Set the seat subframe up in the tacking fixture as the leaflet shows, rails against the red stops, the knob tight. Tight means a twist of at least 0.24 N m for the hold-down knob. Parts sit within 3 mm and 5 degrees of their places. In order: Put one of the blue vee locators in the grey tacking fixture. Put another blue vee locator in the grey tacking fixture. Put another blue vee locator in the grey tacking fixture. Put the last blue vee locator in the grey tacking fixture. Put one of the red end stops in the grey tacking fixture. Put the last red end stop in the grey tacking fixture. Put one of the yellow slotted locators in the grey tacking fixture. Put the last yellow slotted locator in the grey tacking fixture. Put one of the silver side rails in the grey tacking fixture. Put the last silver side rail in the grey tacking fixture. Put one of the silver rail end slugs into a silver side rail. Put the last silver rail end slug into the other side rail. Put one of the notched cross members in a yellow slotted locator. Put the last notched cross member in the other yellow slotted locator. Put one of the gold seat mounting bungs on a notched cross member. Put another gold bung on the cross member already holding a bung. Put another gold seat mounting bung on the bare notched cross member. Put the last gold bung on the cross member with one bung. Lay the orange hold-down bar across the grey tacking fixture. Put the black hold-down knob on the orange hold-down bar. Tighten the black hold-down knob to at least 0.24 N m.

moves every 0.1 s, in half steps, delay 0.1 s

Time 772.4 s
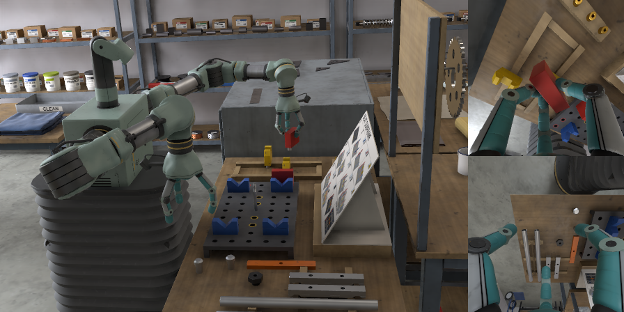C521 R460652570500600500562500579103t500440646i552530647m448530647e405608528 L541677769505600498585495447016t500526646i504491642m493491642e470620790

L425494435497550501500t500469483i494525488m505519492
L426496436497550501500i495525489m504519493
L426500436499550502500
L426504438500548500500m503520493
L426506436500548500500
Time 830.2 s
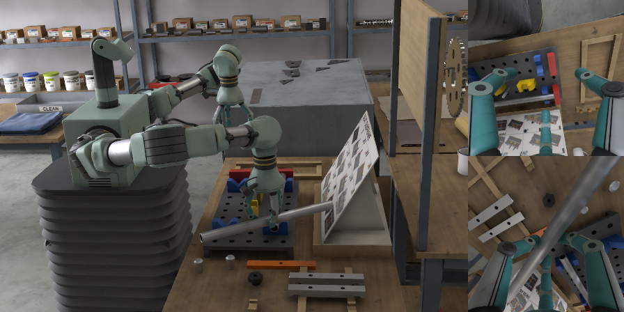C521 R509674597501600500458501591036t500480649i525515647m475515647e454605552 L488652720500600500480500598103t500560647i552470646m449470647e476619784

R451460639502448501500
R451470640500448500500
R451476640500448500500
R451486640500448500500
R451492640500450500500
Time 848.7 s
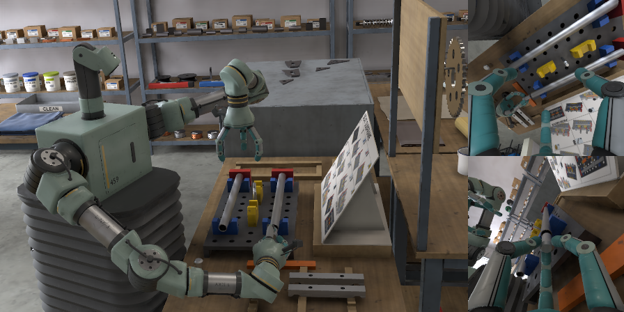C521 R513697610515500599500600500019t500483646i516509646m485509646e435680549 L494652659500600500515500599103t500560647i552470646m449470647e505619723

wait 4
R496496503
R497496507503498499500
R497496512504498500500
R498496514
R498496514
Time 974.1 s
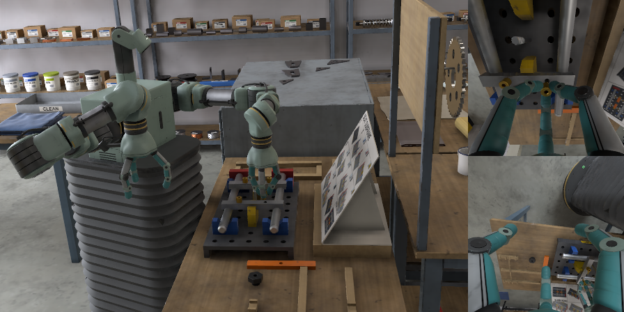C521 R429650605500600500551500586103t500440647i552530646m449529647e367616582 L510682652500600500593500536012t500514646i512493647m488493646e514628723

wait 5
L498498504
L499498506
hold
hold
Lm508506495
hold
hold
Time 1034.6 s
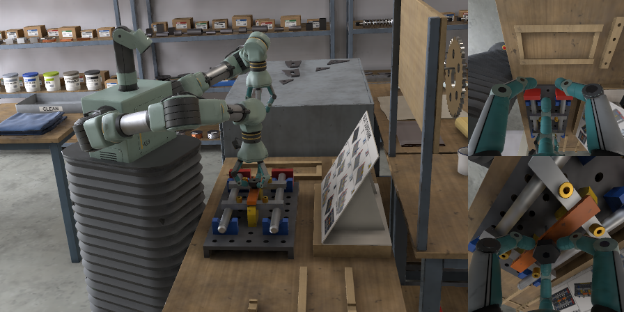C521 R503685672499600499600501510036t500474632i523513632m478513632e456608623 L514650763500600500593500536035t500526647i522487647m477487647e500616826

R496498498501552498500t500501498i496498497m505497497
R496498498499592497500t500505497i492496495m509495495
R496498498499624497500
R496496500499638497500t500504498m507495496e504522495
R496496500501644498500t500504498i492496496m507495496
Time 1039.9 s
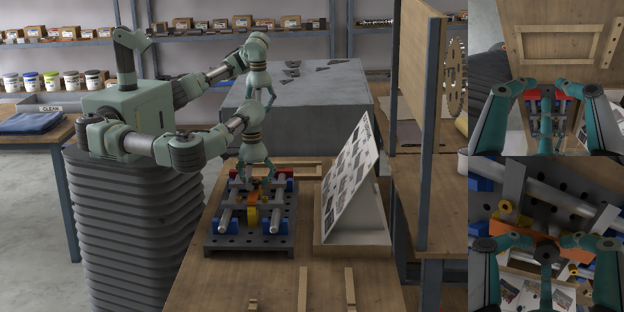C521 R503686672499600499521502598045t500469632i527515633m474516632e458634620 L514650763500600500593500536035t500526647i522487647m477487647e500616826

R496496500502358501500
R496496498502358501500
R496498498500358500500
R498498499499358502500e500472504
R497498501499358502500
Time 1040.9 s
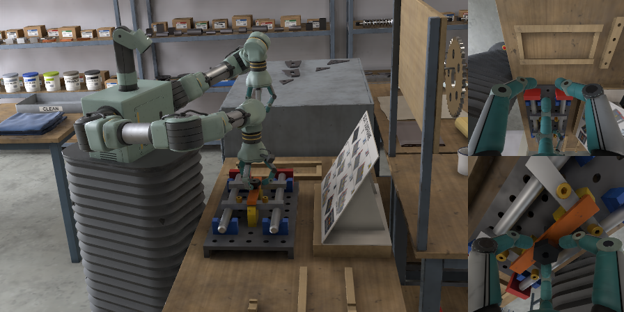C521 R503686672499600499402499480045t500469632i527515633m474516632e457620620 L514650763500600500593500536035t500526647i522487647m477487647e500616826

R498498499499358502500
R498496499500358500500
R498498499500358500500
R496498498502358501500e500488504
R496498498501358503500
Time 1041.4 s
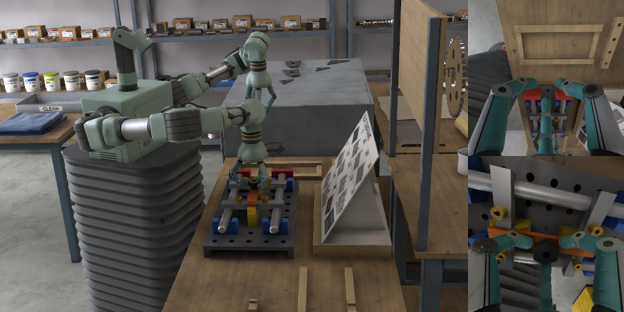C521 R503685672500600498463498407045t500469632i527515633m474516632e457615621 L514650763500600500593500536035t500526647i522487647m477487647e500616826

R496498500501358503500
R497496501499358502500
R497496501500382500500
R498496499500424500500
hold
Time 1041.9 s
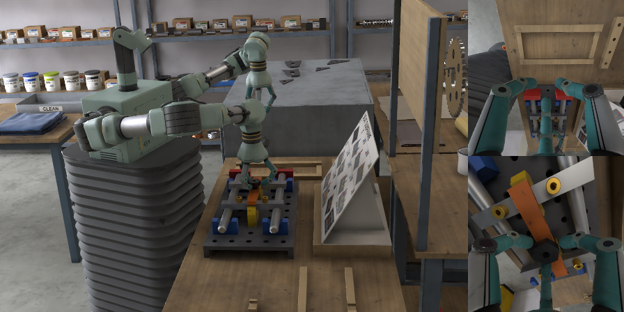C521 R503685672500600498549499413045t500469632i527515633m474516632e456611622 L514650762500600500593500536035t500526647i522487647m477487647e500616826

hold
R498498499
hold
Rt500502500i496498500m503498500
R496498500500506500500t500503500
R496498500500512500500i496498500m504497500
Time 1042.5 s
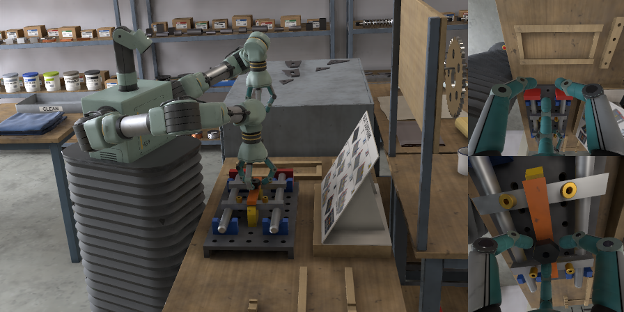C521 R503685672500600499568499426045t500469632i527515633m474515632e456611622 L514650763500600500593500536035t500526647i522487647m477487647e500616826

R496498500500514500500t500506500i496498500m504498500
Ri498499500m504498500
R498498499500508500500i500500499m499500500
R498498499500516500500t500501498i494497497m504497497
R498498499501552498500t500508495i485492491m513492492
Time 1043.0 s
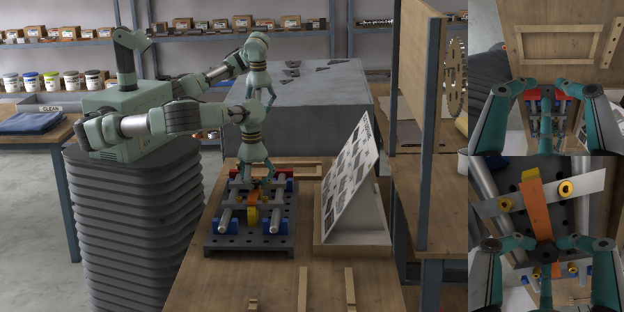C521 R503685672500600498563499422035t500475633i523513633m478513633e456611622 L514650763500600500593500536035t500526647i522487647m477487647e500616826

R498498499501592498500t500514491i478488485m521487485
R496496498501622498500t500515491i478488484m521488485
R496496500499634497500e504526495
R496496500499626497500
R496496500499616497500
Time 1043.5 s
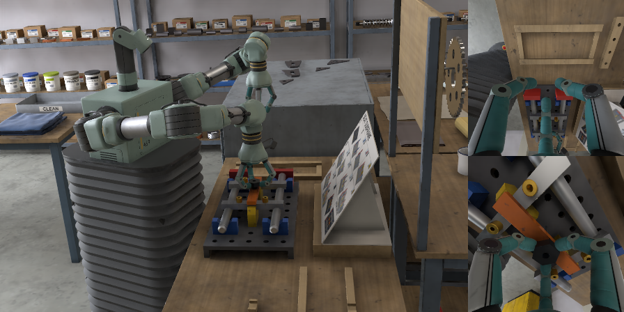C521 R503686672499600499509499400031t500476631i520512631m480511631e457613621 L514650762500600500593500536035t500526647i522487647m477487647e500616826

R496494498501606498500i480488485
R496494498500602500500
R496494498500602500500
R498496499498600499500
R496496498499600497500
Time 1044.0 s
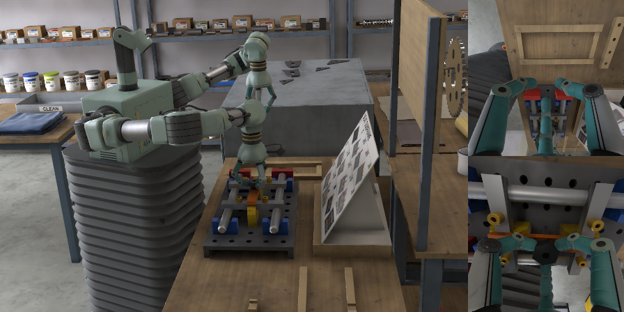C521 R503686672499600499438499422031t500476631i521511631m480511631e457617620 L514650763500600500593500536035t500526647i522487647m477487647e500616826

R498496499499600497500
R496496498499600497500
R496496498498600499500
R496494498498600499500
R496494498501602498500
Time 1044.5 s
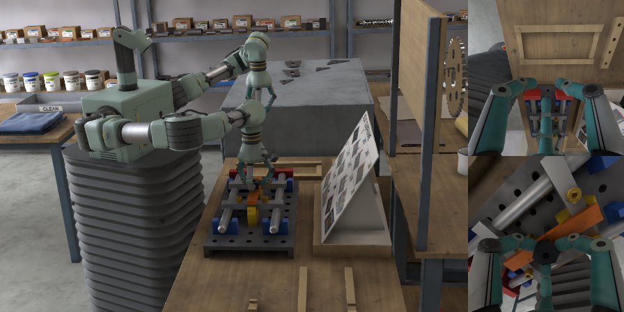C521 R503686672500600499402499480031t500476631i520511631m480511631e457620620 L514650763500600500593500536035t500526647i522487647m477487647e500616826

R496496498501602498500
R496496498501602498500
R496496498498600499500
R496494498498600499500
R496496498498600499500
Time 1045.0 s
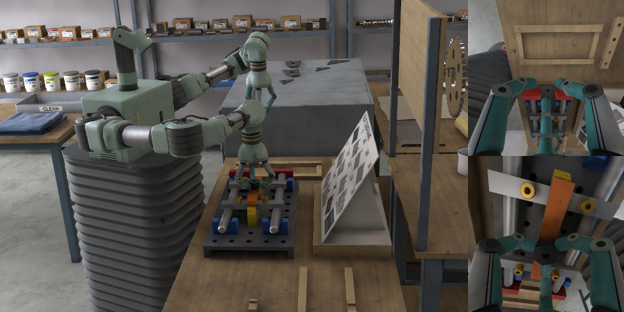C521 R503686672500600499413500549031t500476631i520511631m480511631e457624619 L514650763500600500593500536035t500526647i522487647m477487647e500616826

R496496498501600498500e504530502
R496496498501600498500
R496496498501602498500
R496496498500602500500
R495494497500600500500i478491485m519487486
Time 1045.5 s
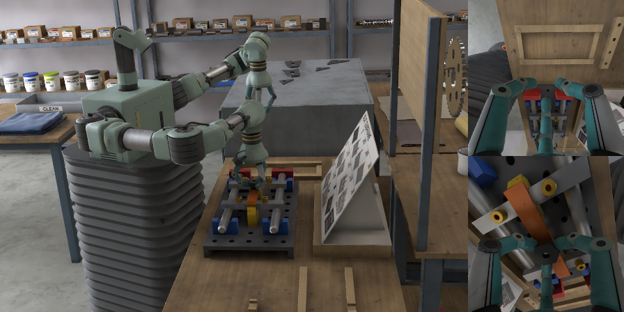C521 R503686672500600499463501593031t500476631i522510632m481513631e457630619 L514650763500600500593500536035t500526647i522487647m477487647e500616826

R495496497500582500500
R496498498500500500500
Ri475492485m516485487
R496496500
hold
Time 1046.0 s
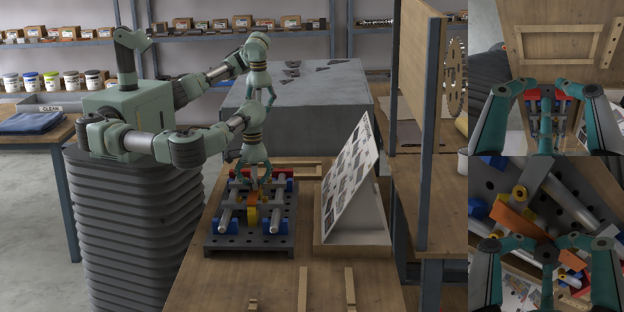C521 R503686672500600499500501600031t500476631i523510632m482514631e458631619 L514650763500600500593500536035t500526647i522487647m477487647e500616826

hold
R498496499500502500500
R498496499500514500500
R498496499501526498500
R498496499501536498500
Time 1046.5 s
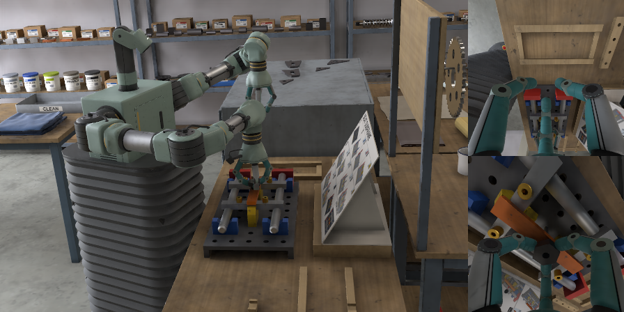C521 R503686672500600499492501600031t500476631i521511632m480512631e458631619 L514650763500600500593500536035t500526647i522487647m477487647e500616826

R496498498501538498500
R496498498500534500500
R496498498500528500500i475493485m517485487
hold
R496498500500512500500
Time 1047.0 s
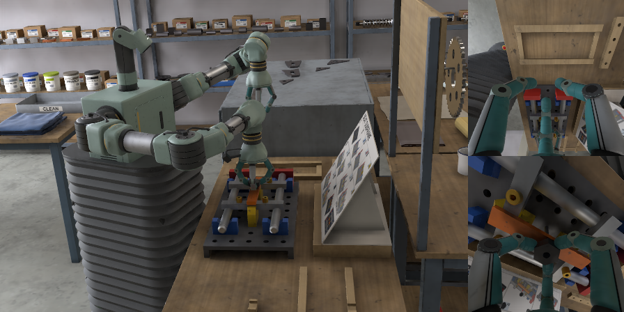C521 R503686672500600499513501599032t500476631i523510632m482514631e458633619 L514650763500600500593500536035t500526647i522487647m477487647e500616826

Ri475494484m516484486
hold
hold
R496496500498496499500t500511493i482493489m512487490
R496496500498490499500t500504498i492498497m505495497
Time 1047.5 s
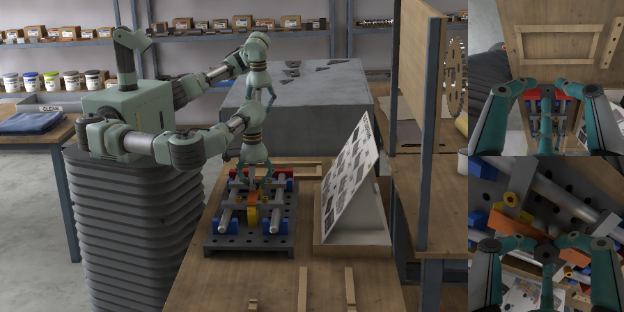C521 R503686672500600499517501599032t500476631i523510632m482514631e458633619 L514650763500600500593500536035t500526647i522487647m477487647e500616826

R496498500500490500500t500499500i500500501m500500501
R496498498500494500500t500498500i501501500m499501500
R496498498500496500500t500497500i502501500m498502500
R496496498t500496500i503502499m497502499
R496484498t500492504i508507505m490505506
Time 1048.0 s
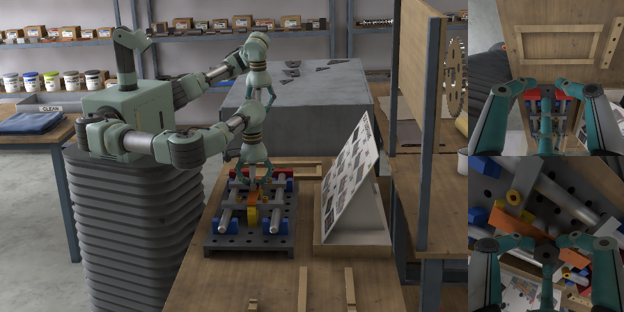C521 R503686672499600499511501599038t500473632i525511632m479515632e458632619 L514650763500600500593500536035t500526647i522487647m477487647e500616826

R495466497t500492505i506506505m489504506
R485434489m492502505
R473408478t500498502i501502501
R452398457m499499500
R431404440501502498500m500499500
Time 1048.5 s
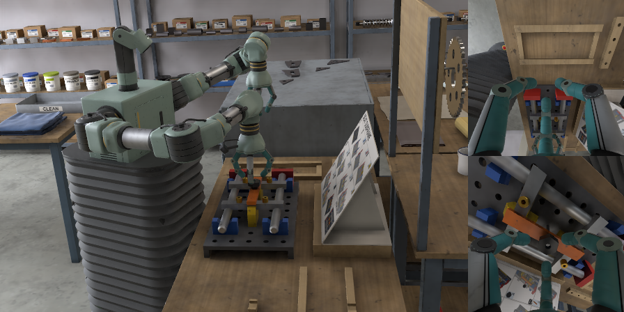C521 R501676670500600499511501599056t500464637i531517637m469519638e457627618 L514650763500600500593500536035t500526647i522487647m477487647e500616826

R412426420
R401444411
R395460405502502501500
R393464404501504503500e397492415
R390468405
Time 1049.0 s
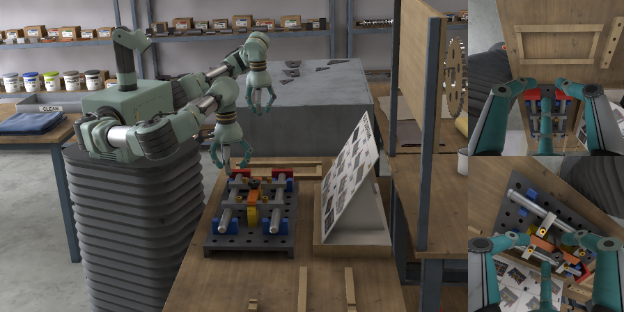C521 R486663656501600499512501599056t500464637i531518637m469518637e441618603 L514650762500600500593500536035t500526647i522487647m477487647e500616826

R391468404499504502500
R391468404
R391468404500504500500
R391468404
R391468404
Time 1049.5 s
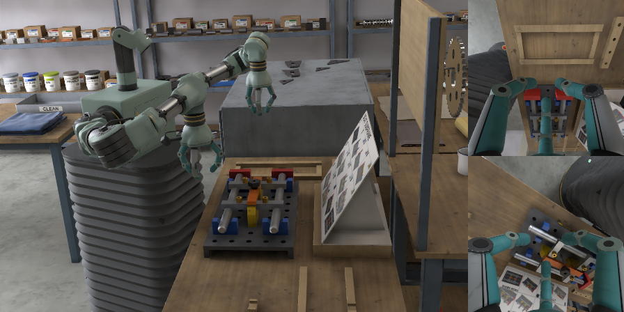C521 R462657635501600500514500599056t500464637i531518637m469518637e417616588 L514650763500600500593500536035t500526647i522487647m477487647e500616826

R393468404499504502500
R392468406
R395468408499504502500
R400470412
R411476422502502501500
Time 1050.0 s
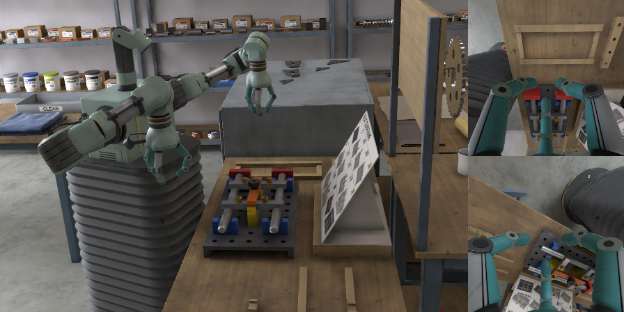C521 R441650615500600500517500599056t500464637i531518637m469518637e387614581 L514650762500600500593500536035t500526647i522487647m477487647e500616826

R426484436500502500500
R451498459
R471510477
hold
hold
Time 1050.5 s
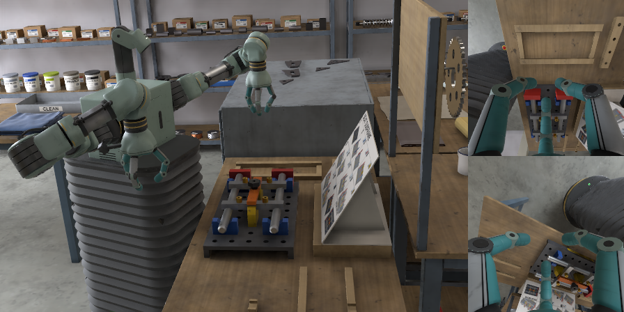C521 R429649605501600500518500598056t500464637i531518637m469518637e368616582 L514650762500600500593500536035t500526647i522487647m477487647e500616826

hold
hold
hold
hold
hold
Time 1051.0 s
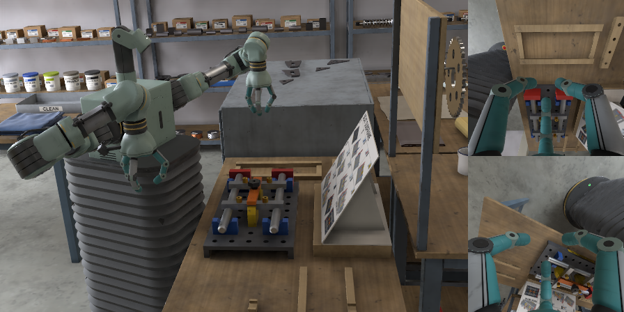C521 R429650605500600500518500598056t500464637i531518637m469518637e367617582 L514650762500600500593500536035t500526647i522487647m477487647e500616826

hold
hold
R499498502
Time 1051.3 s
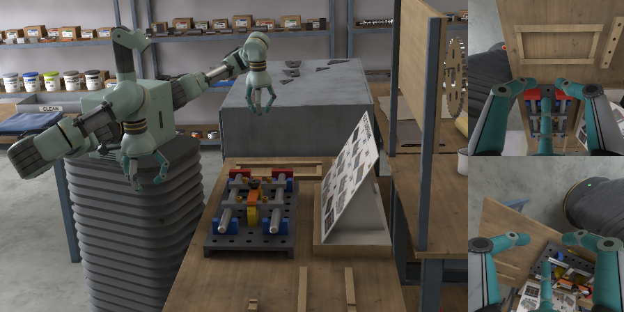C521 R429650605500600500518500598056t500464637i531518637m469518637e367617582 L514650762500600500593500536035t500526647i522487647m477487647e500616826

hold
hold
R499498502
done
